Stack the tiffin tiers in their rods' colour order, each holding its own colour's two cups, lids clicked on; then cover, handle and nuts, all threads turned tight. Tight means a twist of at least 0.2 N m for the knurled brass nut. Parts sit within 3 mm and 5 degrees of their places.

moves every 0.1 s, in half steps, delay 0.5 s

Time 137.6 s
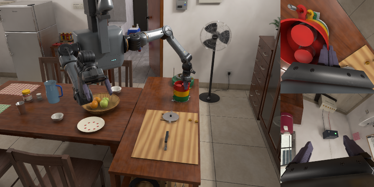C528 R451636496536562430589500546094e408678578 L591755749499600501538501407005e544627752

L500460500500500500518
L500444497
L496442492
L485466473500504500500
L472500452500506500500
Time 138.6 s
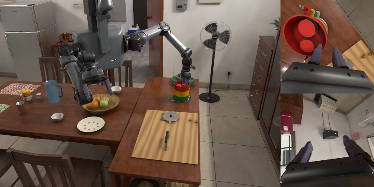C528 R451636496536562430589500546094e408678578 L589744745499600501536501407033e539620756

L452540416500512500500
L452540416498512499500
L452538416498510499500
L452538416500510500500e548526433
L451540413500512500500e548528426
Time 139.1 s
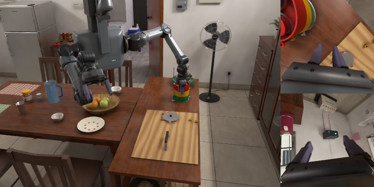C528 R451636496535562430589500546094e408678577 L576754723499600501527501404033e542624753

L452540416499512502500
L452540419499510502500
L461532433498508499500
L472522452498506499500
L484512475500504500500
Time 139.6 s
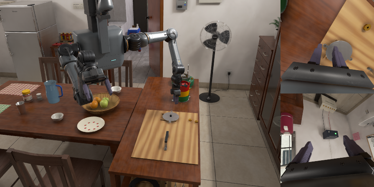C528 R451636496535562430589500546094e408678577 L563764699500600501516501401033e554630740

hold
hold
hold
L502522501
L502542501
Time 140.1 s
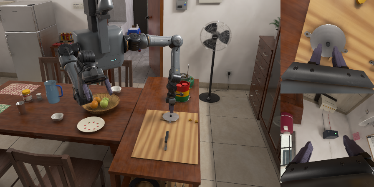C528 R451636496535562430589500546094e408678578 L552773682500600500508500400033e562639721

L499544502e503530474
L500536500500500500466e500526484
L500524503
L500512500
hold
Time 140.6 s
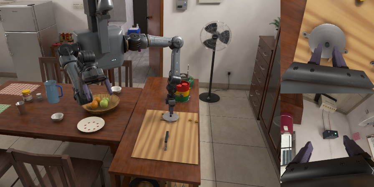C528 R451636496536562430589500546094e408678578 L553777681500600500508500400033e563640719

L500502500
hold
hold
hold
hold
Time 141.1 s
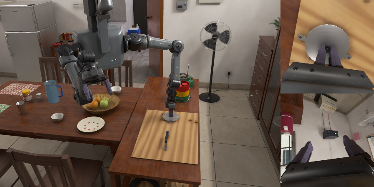C528 R451636496536562430589500546094e408678578 L552784681500600500508500400015e563646714

L500478500
L500450500
L502422501
L503406505
L509402517500502500500
L514406534500506500500
L521420555500516500500
L527436572502526501500
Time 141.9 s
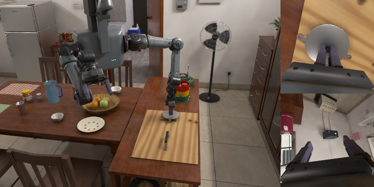C528 R451636496536562430589500546094e408678578 L552776681500600500508500400014e563643718

L533454584502532501500e446456572
L535466588500532500500e445462563
L535470591500532500500
L537470593500532500500
L538470591500532500500
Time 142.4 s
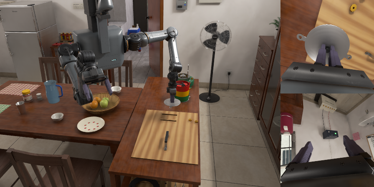C528 R451636496536562430589500546094e408678578 L556752691500600500499500400014e554628739

L537470593500534500500
L537468593500534500500e467470520
L538468591500532500500
L535470591500532500500
L537470593501534498500
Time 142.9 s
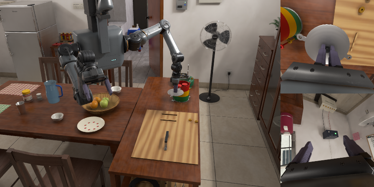C528 R451636496536562430589500546094e408678578 L566742715500600500469500405014e540616754

L537470593501532498500
L536470590500532500500
L532472582500530500500e497490498
L527478569500524500500
L517496546500516500500
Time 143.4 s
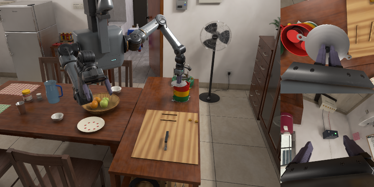C528 R451636496536562430589500546094e408678578 L576734741499600500441500419014e532607759

L510512523
L504512508501502498500
hold
L500500500500500500500
hold
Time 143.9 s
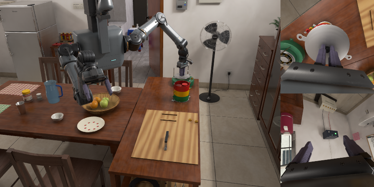C528 R451636496536562430589500546094e408678578 L584727763500600500422500438014e531603758

L500504500
L500522500
L501542498
L500546497499498502500
L501540498
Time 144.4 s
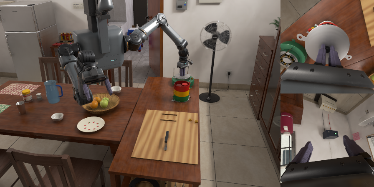C528 R451636496536562430589500546094e408678578 L585729764500600500420500439014e533604757

L502532501
L500528500
L500524500
L500522500
L500522500
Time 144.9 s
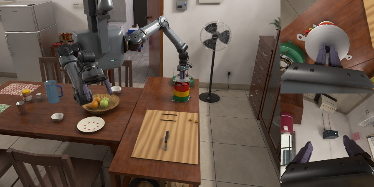C528 R451636496536562430589500546094e408678578 L585738764499600499421499439014e536609756

L500520500e500516503
Le500512503
L500504500
hold
hold
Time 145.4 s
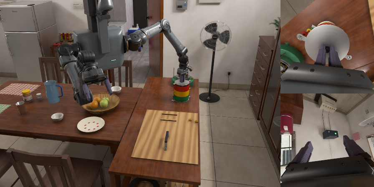C528 R451636496536562430589500546094e408678578 L585745764499600499421499439014e539614755

L500500500500500500500
hold
hold
hold
L500500500500500500513
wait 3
L500498500
L500482500
L498460499500500500509
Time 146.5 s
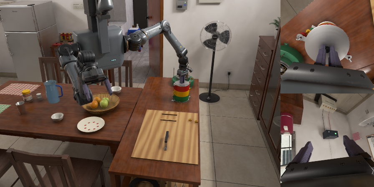C528 R451636496536562430589500546094e408678578 L585747764500600500421499439014e540616755

L494456485500502500500
L489468466499504502500
L483490438499508502500
L476508415500512500500
L471518401500516500500e507502495
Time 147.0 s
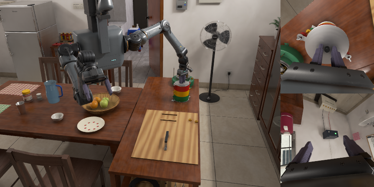C528 R451636496536562430589500546094e408678578 L585746764500600500421499439027e539615755

L471518398500516500500e509510495
L471518398500514500500e515512491
L471518398500514500500e524518483
L471518398500514500500e528522481
L470518400500516500500
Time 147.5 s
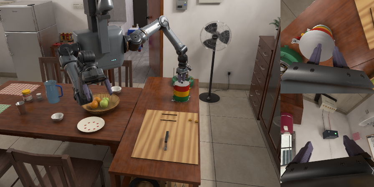C528 R451636496536562430589500546094e408678578 L582740751499600499417499444036e537609755

L472518399500516500500
L471520398499514502500
L471518398499514502500
L470518400500516500500
L471518398500516500500
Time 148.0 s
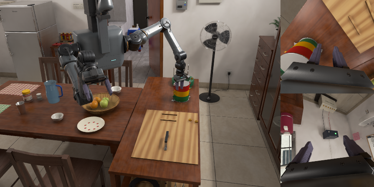C528 R451636496535562430589500546094e408678578 L573745724499600500410500456036e542613752

L471518398500514500500
L470518400500514500500
L471518398500514500500
L472518399500514500500
L472518399500516500500
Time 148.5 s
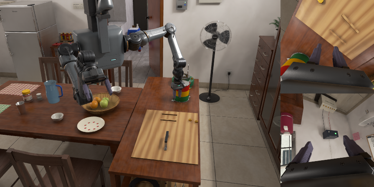C528 R451636496535562430589500546094e408678578 L565750696499600500405499470036e552622741

L471518398500516500500
L470518400500514500500
L471518398500514500500
L472518399500514500500e506536405
L471518398498516499500
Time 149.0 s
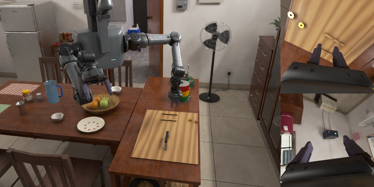C528 R451636496535562430589500546094e408678578 L557755668499600500401499483036e562636723

L471516398498516499500
L470516400500514500500
L470518400500514500500
L471518401500516500500
L472518404500514500500
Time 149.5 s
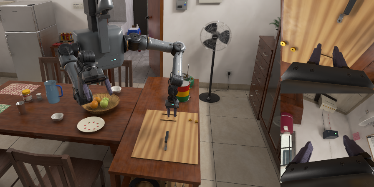C528 R451636496535562430589500546094e408678578 L549760640499600500400499497036e565648699

L476514420500512500500
L482510442500508500500
L492504471500504497500
L497502490
hold
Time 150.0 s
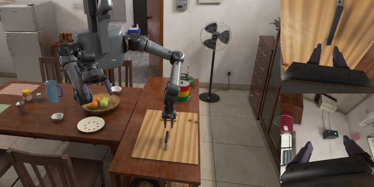C528 R451636496535562430589500546094e408678578 L541765612499600500401499512036e560657672

hold
L502520501
L502540501499502502500
L499544502
L500536500500500500464
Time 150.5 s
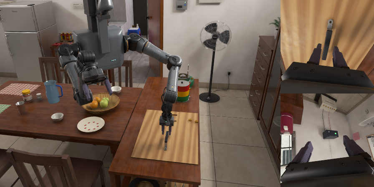C528 R451636496535562430589500546094e408678578 L537767599500600500402500518036e554660659

L501522498
L500512500
L502506501
hold
hold
